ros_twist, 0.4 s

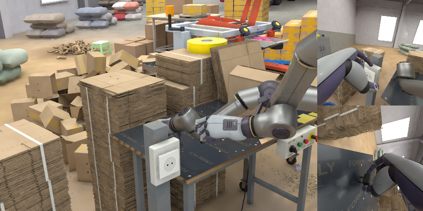R 815 -260 42, 15 -65 -74, 99 8 13, 17, tips 17 23 137, 25 78 138, 5 36 99, -11 30 88. L 552 26 229, 53 -54 -66, -84 -44 -31, 30, tips 17 -15 137, 26 -87 138, 5 -36 99, -11 -30 88. Camera 305 1003 696, 36 -87 -34, -93 -37 -4

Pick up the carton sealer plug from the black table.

right_twist: {linear: {x: 0.000, y: 0.000, z: 0.000}, angular: {x: 0.00, y: 0.00, z: 0.00}}
right_gripper: {position: 0.000}
right_thumb: {thumb_x: 0.000, thumb_y: 0.015, thumb_z: -0.001}
right_index: {index_x: -0.004, index_y: -0.020, index_z: -0.003}
right_middle: {middle_x: 0.000, middle_y: 0.000, middle_z: 0.000}
right_ring: {ring_x: 0.000, ring_y: 0.001, ring_z: -0.003}
left_twist: {linear: {x: 0.000, y: 0.000, z: 0.000}, angular: {x: 0.00, y: 0.00, z: 0.00}}
left_gripper: {position: 0.030}
left_thumb: {thumb_x: 0.000, thumb_y: 0.000, thumb_z: 0.000}
left_index: {index_x: 0.000, index_y: 0.000, index_z: 0.000}
left_middle: {middle_x: 0.000, middle_y: 0.000, middle_z: 0.000}
left_ring: {ring_x: 0.000, ring_y: 0.000, ring_z: 0.000}
